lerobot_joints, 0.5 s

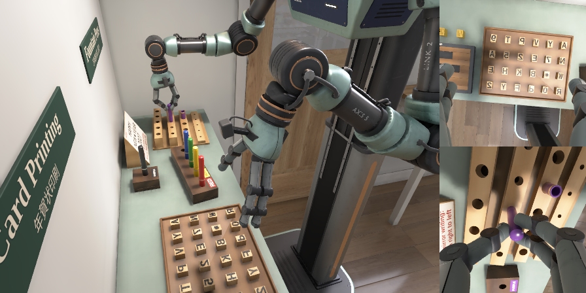R joints 9 27 82 26 -98 165, 436 -418 118, -10 -1 -99, -97 -20 10, 3, tips 0 -11 144, 12 10 145, -12 8 146. L joints -11 14 136 12 -103 100, 402 265 268, 37 0 -93, 0 -100 0, 126, tips 0 75 145, 12 -74 147, -12 -74 147. Torso joints 914. Base. Camera 546 626 625, -25 -79 -56, -96 30 0
{"right_j1.pos": 9.0, "right_j2.pos": 27.1, "right_j3.pos": 82.2, "right_j4.pos": 26.1, "right_j5.pos": -97.8, "right_j6.pos": 164.7, "right_grip.pos": 2, "right_thumb_x.pos": 0.0, "right_thumb_y.pos": -10.6, "right_thumb_z.pos": 144.1, "right_index_x.pos": 11.5, "right_index_y.pos": 9.7, "right_index_z.pos": 145.5, "right_middle_x.pos": -11.5, "right_middle_y.pos": 8.5, "right_middle_z.pos": 145.7, "left_j1.pos": -10.7, "left_j2.pos": 14.2, "left_j3.pos": 136.4, "left_j4.pos": 12.4, "left_j5.pos": -102.8, "left_j6.pos": 100.5, "left_grip.pos": 100, "left_thumb_x.pos": 0.0, "left_thumb_y.pos": 75.1, "left_thumb_z.pos": 145.4, "left_index_x.pos": 11.5, "left_index_y.pos": -74.1, "left_index_z.pos": 146.5, "left_middle_x.pos": -11.5, "left_middle_y.pos": -74.1, "left_middle_z.pos": 146.5, "t1.pos": 914.4, "forward.pos": 0.0, "left.pos": 0.0, "turn_left.pos": 0.0}

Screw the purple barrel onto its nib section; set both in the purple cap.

{"right_j1.pos": 8.6, "right_j2.pos": 27.6, "right_j3.pos": 83.4, "right_j4.pos": 26.8, "right_j5.pos": -98.6, "right_j6.pos": 166.5, "right_grip.pos": 0, "right_thumb_x.pos": 0.0, "right_thumb_y.pos": 4.8, "right_thumb_z.pos": 136.7, "right_index_x.pos": 11.5, "right_index_y.pos": -2.8, "right_index_z.pos": 140.1, "right_middle_x.pos": -11.5, "right_middle_y.pos": -6.3, "right_middle_z.pos": 138.9, "left_j1.pos": -10.7, "left_j2.pos": 14.2, "left_j3.pos": 136.5, "left_j4.pos": 12.4, "left_j5.pos": -102.8, "left_j6.pos": 100.5, "left_grip.pos": 100, "left_thumb_x.pos": 0.0, "left_thumb_y.pos": 75.2, "left_thumb_z.pos": 145.4, "left_index_x.pos": 11.5, "left_index_y.pos": -74.1, "left_index_z.pos": 146.5, "left_middle_x.pos": -11.5, "left_middle_y.pos": -74.1, "left_middle_z.pos": 146.5, "t1.pos": 914.1, "forward.pos": 0.0, "left.pos": -0.1, "turn_left.pos": 0.0}
